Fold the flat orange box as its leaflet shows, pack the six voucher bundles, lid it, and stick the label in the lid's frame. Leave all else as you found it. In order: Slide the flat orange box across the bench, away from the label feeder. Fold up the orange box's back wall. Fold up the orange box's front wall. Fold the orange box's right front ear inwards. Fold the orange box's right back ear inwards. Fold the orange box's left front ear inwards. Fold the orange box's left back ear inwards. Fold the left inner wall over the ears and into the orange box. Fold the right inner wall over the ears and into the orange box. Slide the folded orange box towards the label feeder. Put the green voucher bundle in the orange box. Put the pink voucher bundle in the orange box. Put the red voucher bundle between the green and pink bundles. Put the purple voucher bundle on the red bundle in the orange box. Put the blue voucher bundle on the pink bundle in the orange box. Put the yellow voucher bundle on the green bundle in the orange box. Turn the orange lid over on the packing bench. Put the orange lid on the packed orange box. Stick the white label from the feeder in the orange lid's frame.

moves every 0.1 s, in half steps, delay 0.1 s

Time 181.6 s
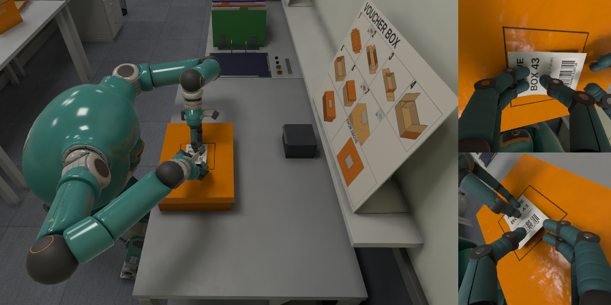C545 R469684420517564575572545446023t500479645i512520646m488519646e409641321 L468688445500596471499471404013t500516645i512485647m488485647e479662530

R508464441512516535500 Li500490503
R505456433515518543500
R505456436516518544500
R505464447513516539500
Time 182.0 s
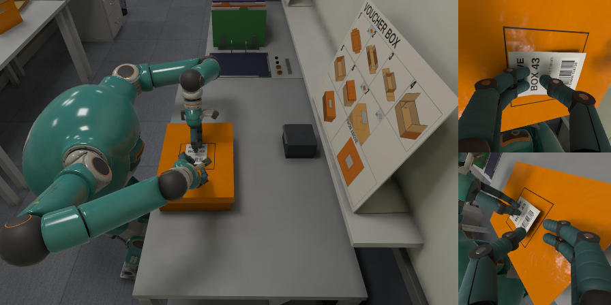C545 R470677408511561578553563443023t500479645i512520646m488520646e400631325 L468688445501596471499471404013t500516645i512485647m488486647e479662530

R503476463508512528500
R502488480505506516500
R501496494
hold
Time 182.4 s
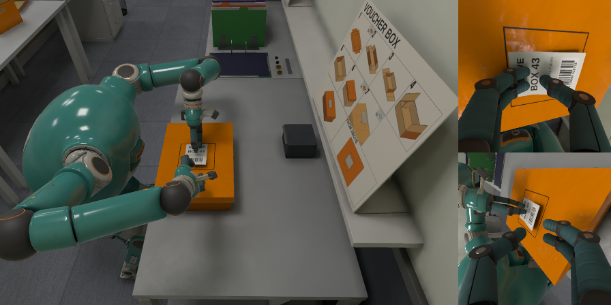C545 R471671399506557582533576444023t500479645i512520646m488520646e398629326 L468688445501596471499471404013t500516645i512485647m488486647e479662530

hold
L501504502504500502500
L501494497508500502500
L499488479517500501500m500492502
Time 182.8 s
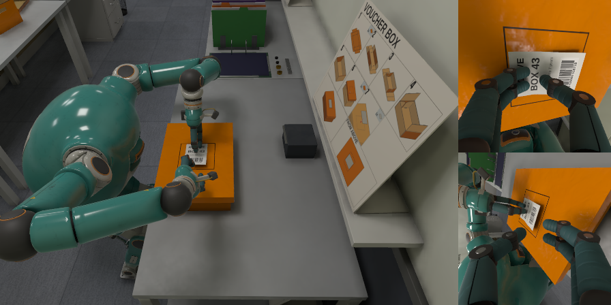C545 R471671399505557582533577445023t500479645i512520646m488520646e398629326 L468688445500596472499472404014t500516645i512485647m488485647e479661529

L498484459526500500500i500494501e503440422
Re499500498 L498488440531500500500i500504498m500505498e494416404
L499494434532500499500i500508497m500507497e485418401
L500508451522500498500i500508498m500507498e485450420
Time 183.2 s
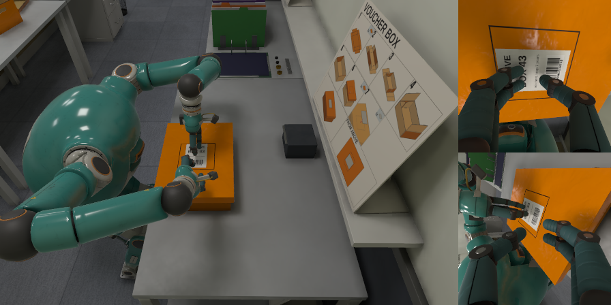C545 R471671400505557582533577445023t500479645i512520646m488520646e398629326 L467685437500599489499489401021t500516645i512477649m488478649e479650515

L502520473512500500500
L502522492
L501520497
L500512500
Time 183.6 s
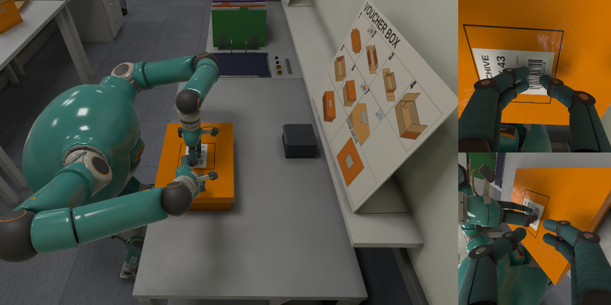C545 R471671400505557582533577445023t500479645i512520646m488520646e398629326 L468688430500600500499500400014t500516645i512485647m488485647e477645503

L500510500
L500510500500500500500
hold
hold
hold
hold
Lt500501500
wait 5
Lt500500501
hold
hold
Lm500501500
hold
Lt500501501
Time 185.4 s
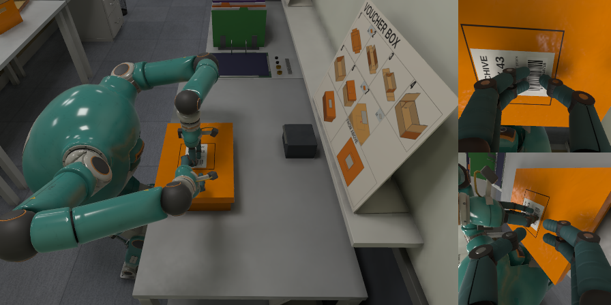C545 R471671400505557582533577445023t500479645i512520646m488520646e398629326 L468689430501600500500500400013t500515646i512485647m488485647e477645503

Li500501500
hold
Lt500502500
hold
Lm500499500
hold
Lt500502501
Rt500495500i500505500m500505500 L500508500t500507501i500496501m500494501
Rt500487500i500513500m500513500 L501496502t500517501i500485501m500483501
Rt500479500i500521500m500521500 L500480504t500525500i500477500m500476500
Rt500482500i500519500m500519500 L496458517496500500500t500519499i500482499m500482499
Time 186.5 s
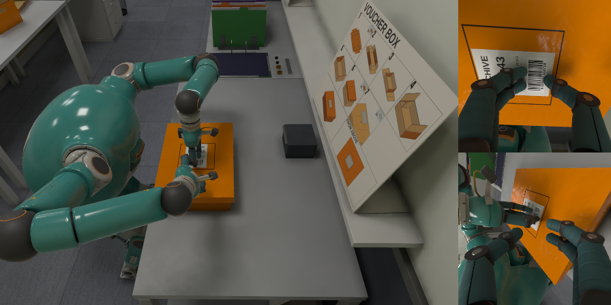C545 R471671400505557582533577445039t500471645i512528646m488527647e398629326 L468688431500600500499500400032t500526646i512478647m488477647e477645503

Ri500512500m500512500 L488442534491500501500t500505499i500493499m500494499
L479442556488500500500t500497500i500501500m500501500
R500500500 L469448571484500501500i500502500
L464452577482500502500t500497500
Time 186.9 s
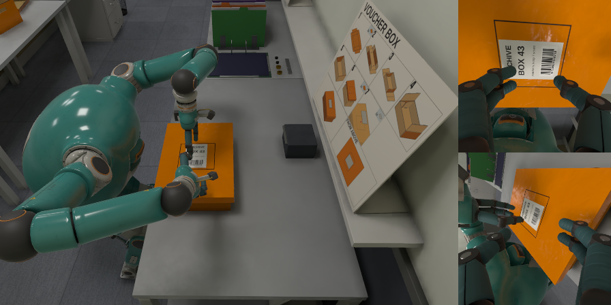C545 R471671399505557582533577445069t500457645i512542647m488542647e398629326 L464677439501600493499493400052t500536645i512467646m488466646e477640512

L464454577482500502500m500501500
L465456576482500502500
L466460571484500501500
L475470554488500500500
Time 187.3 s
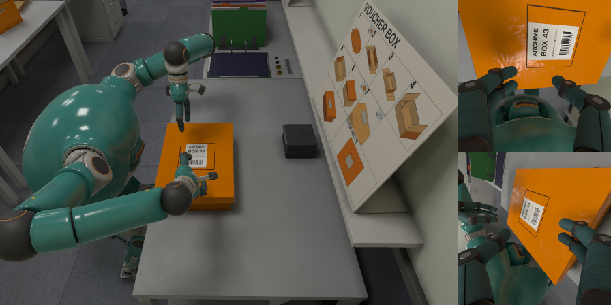C545 R471671399505557582533577445069t500457645i512543647m488543647e398629326 L457667456501598479500479402050t500534645i512467646m488467647e474639533

L484480534494500501500
L493490516497500502500
hold
L500500500
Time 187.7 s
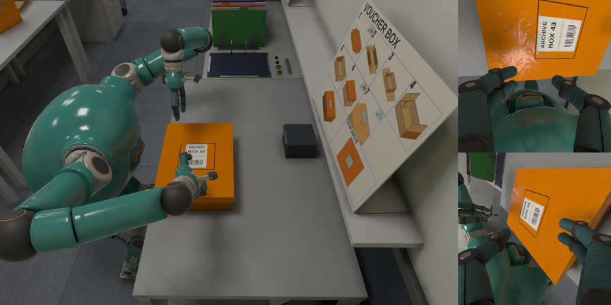C545 R471671399505557582533577445069t500457645i512543647m488543647e398629326 L454663462500597474500474403050t500534645i512467646m488467647e470639543

hold
hold
hold
hold
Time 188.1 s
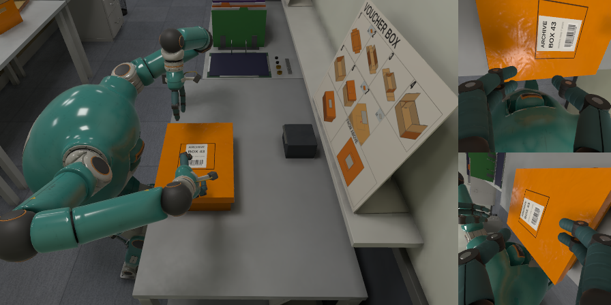C545 R471671399505557582533577445069t500457645i512543647m488543647e398629326 L454663462500597474500474403050t500534645i512467646m488467647e470639543

hold
hold
hold
hold
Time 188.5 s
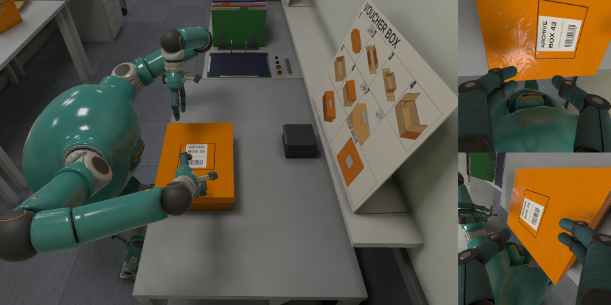C545 R471671399505557582533577445069t500457645i512543647m488543647e398629326 L454663462500597474500474403050t500534645i512467646m488467647e470639543

done
